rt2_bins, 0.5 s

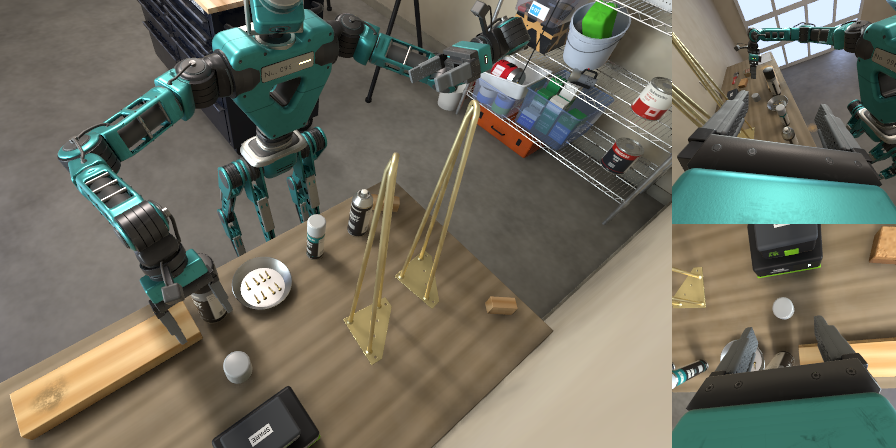R 546 -467 187, 45 7 -89, 6 -100 -5, 80. L 430 133 404, -17 -95 -27, -87 27 -41, 94. Camera 886 -490 871, -44 41 -80, 60 80 8

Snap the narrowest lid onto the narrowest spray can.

0 160 117 100 130 98 188 37 128 128 128 128 128 128 0
